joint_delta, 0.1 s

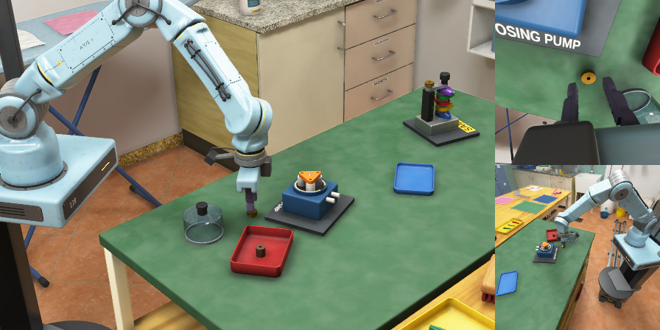R joints -14 49 -27 92 15 53 -48, 623 -33 40, 0 0 -100, 14 -99 0, 35. Torso joints 562. Base. Camera 1046 -1432 920, -26 84 -48, 96 27 -5

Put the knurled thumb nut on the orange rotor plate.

R501502501500502498500500
